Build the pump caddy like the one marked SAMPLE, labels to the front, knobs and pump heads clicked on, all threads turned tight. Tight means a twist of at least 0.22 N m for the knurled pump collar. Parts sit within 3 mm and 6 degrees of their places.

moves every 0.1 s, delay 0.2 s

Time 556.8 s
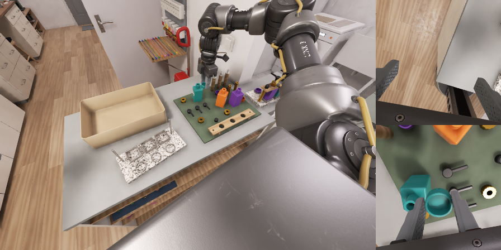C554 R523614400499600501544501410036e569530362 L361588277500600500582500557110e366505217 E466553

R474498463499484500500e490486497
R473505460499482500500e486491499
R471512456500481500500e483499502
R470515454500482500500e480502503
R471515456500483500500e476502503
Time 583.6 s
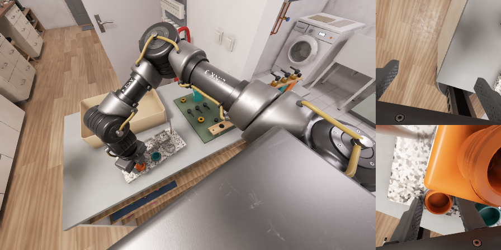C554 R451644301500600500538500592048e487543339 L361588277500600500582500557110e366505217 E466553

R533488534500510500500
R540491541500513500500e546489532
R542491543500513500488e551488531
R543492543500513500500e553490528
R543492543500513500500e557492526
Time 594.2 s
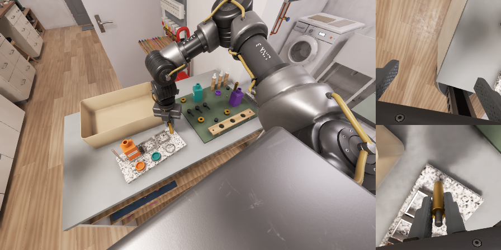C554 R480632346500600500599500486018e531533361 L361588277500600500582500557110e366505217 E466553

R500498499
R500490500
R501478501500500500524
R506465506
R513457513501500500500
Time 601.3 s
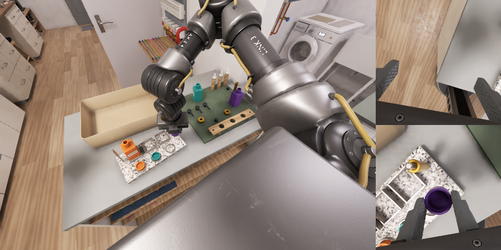C554 R486628331498598521599500511036e522525356 L361589277500600500582500557110e366505217 E466553

R494529491
R499516498
R501506500
hold
hold
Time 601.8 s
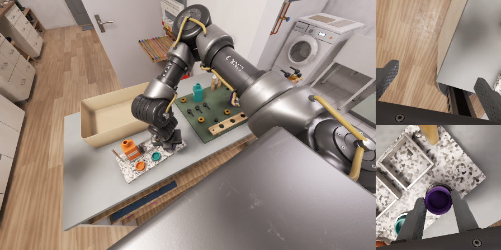C554 R480641324497598521599500512036e506538352 L361589277500600500582500557110e366505216 E466553

hold
R500498501502500500500
R500495501506499500500
R500493501510499501500e471484478
R500491500513500501500e461479469
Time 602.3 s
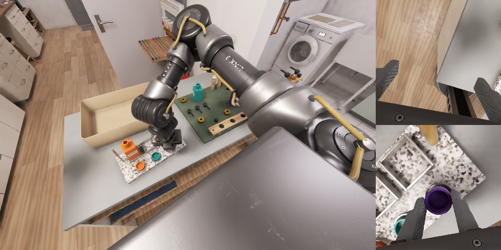C554 R481641324497597522599500512036e506538352 L361589277500600500582500557110e366505217 E466553

R501491500513501500500e461483467
R501494499511500500500e468492472
R501502499506500500500
R501508500
R501507501
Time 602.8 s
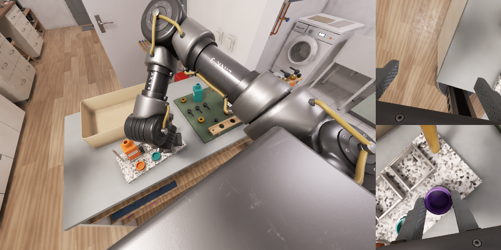C554 R481638325496592540599499512036e491532341 L361589277500600500582500557110e366505217 E466553

hold
hold
R500500499
hold
R500501500
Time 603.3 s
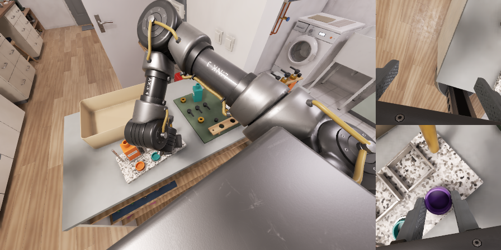C554 R481639324496591541599499512036e489534338 L361588277500600500582500557110e366505217 E466553

R500502500
R499503500
R499504499
R500504499
R501504500
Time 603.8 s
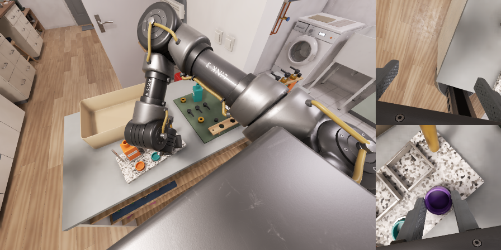C554 R481640324496591541599499512036e488535338 L361588277500600500582500557110e366505217 E466553

R500504500
R500505500
R500505500
R501505500
hold
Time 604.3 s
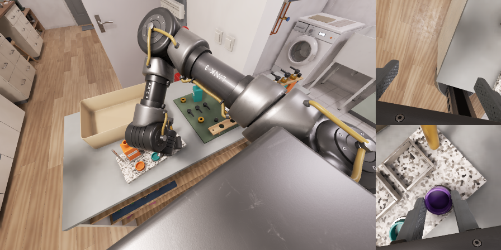C554 R481643324496591541599499512036e488537339 L361588277500600500582500557110e366505217 E466553

R500502500
hold
hold
hold
R500501500500500500511
hold
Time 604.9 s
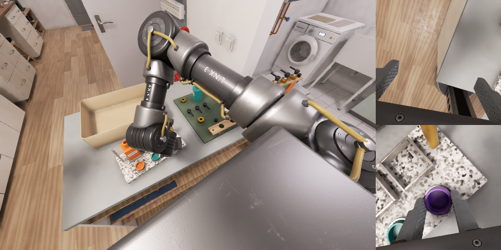C554 R481644324496591541599499512036e487538339 L361588277500600500582500557110e366505217 E466553

hold
hold
R500498500
R501488501
R502476503
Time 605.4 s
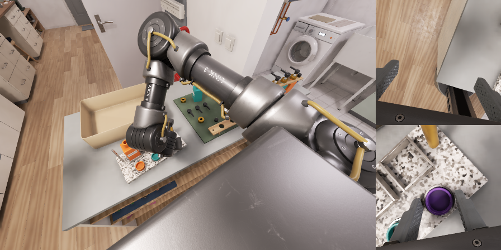C554 R481644324496591541599499512047e488539339 L361588277500600500582500557110e366505217 E466553

R505463513498501500500
R510456524497502500500
R514454534495503500500
R517457539495504500496e572458527
R518460544494504500500e578465524
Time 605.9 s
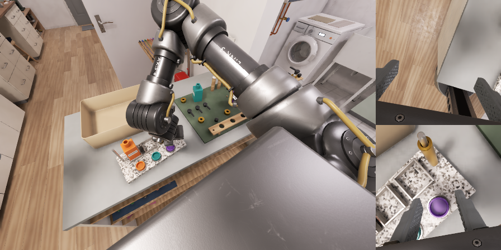C554 R483629330497592539599499511047e497526343 L361588277500600500582500557110e366505217 E466553

R519466546494504500500e577476520
R520478550493505500500e573492519
R521490553493505500500e564504516
R522499557492505500500e556511513
R523502557492505500500
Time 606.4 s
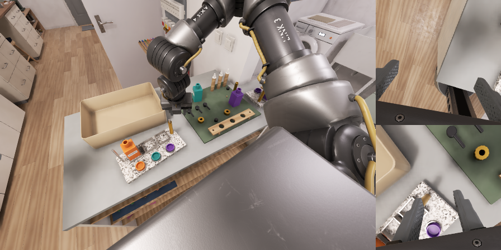C554 R492614352499596528600500503043e533512355 L361589277500600500582500557110e366505217 E466553

R523502557493505500500
R522499556493505500500e531516506
R522498556493505501500e524518506
R522497555493505501500e514516505
R522497556493505501500e503512504
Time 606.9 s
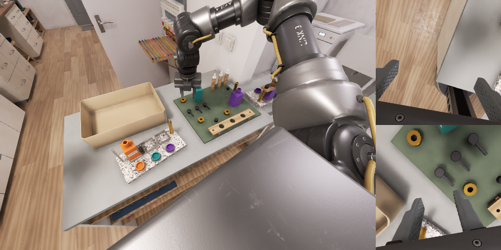C554 R502614380501599515600500495043e555518360 L361588277500600500582500557110e366505217 E466553

R522497555493505501500e491508503
R520496552494505501500
R517497545495504501500
R511503531497503500500
R506509517
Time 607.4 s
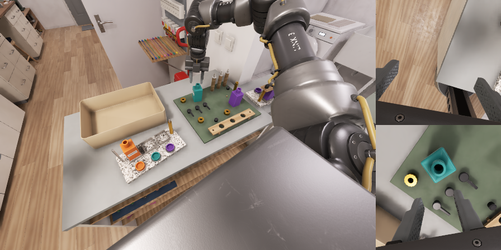C554 R513612406500600502599500486043e555524361 L361588277500600500582500557110e366505216 E466553

R502509506500500500500
hold
R500500500500500500500
hold
hold
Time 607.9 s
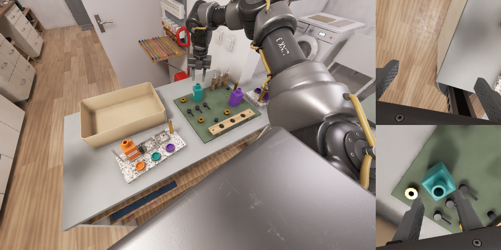C554 R515615412500600500599500485043e550528363 L361588277500600500582500557110e366505216 E466553

hold
R500507500
R500515500e501515504
R501523500500501500500
R501525500
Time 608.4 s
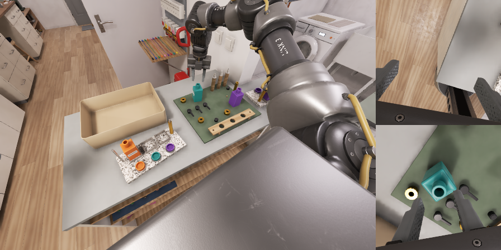C554 R515616412500600500599500485043e549528363 L361588277500600500582500557110e366505217 E466553

R501522500
R500515500
R500507500
R500503499
hold
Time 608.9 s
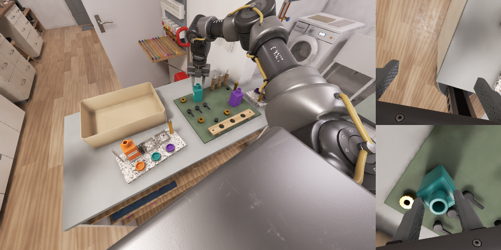C554 R515626412500600500599500484043e550536364 L361589277500600500582500557110e366505216 E466553

R500500500500500500474
hold
hold
hold
R500498499
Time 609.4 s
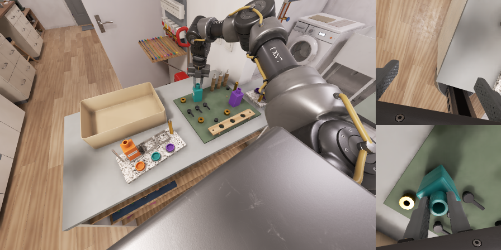C554 R515627412500600500599500484023e550537365 L361589277500600500582500557110e366505217 E466553

R499491498
R498484497500499500492
R493481491500494500500
R488483483500488500500
R483483475500483500500
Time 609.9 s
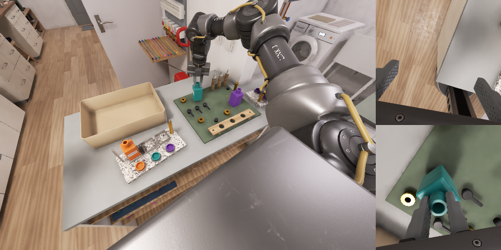C554 R515623412500600500599500485023e550535364 L361589277500600500582500557110e366505216 E466553

R480482471500481500500
R478481469500480500500
R478482468500479500500
R478481469500480500500
R479482470499482500500e494481494
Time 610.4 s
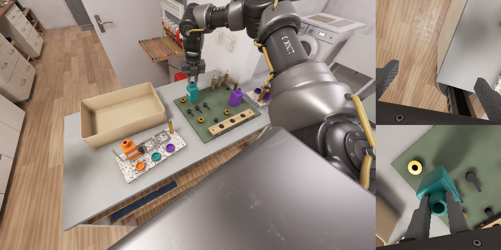C554 R506614399500600501599500514022e552527363 L361589277500600500582500557110e366505217 E466553

R480482472499482500500
R481482474499482500500
R481481473500481500500
R480480471500480500500
R478479469500479500500
